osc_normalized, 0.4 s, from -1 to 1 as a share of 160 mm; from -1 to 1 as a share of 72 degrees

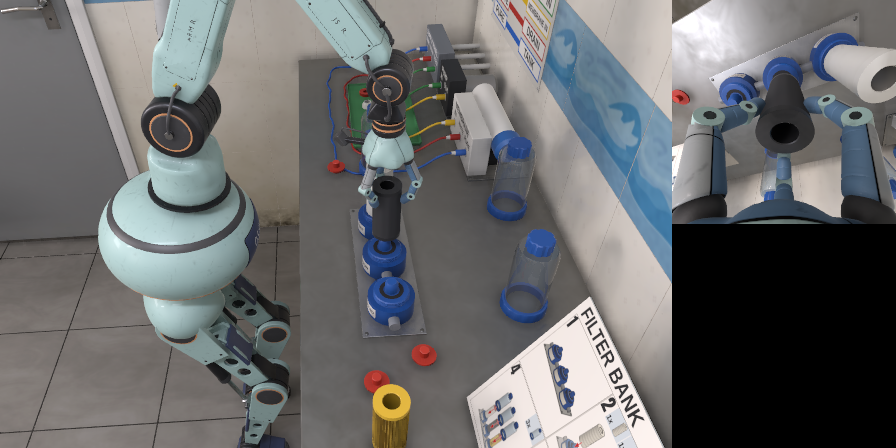R 357 -72 204, 0 0 -100, 77 64 0, 50, tips 0 -32 146, 29 17 146, -29 17 146. Base. Camera 248 -941 931, 1 74 -68, 100 -4 -3

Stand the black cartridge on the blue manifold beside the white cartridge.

[-0.004, -0.005, -0.014, 0.000, 0.000, 0.000, 0.50, 0.000, 0.000, 0.000, 0.000, 0.000, 0.000, 0.000, 0.000, 0.000, 0.000, 0.000, 0.000]
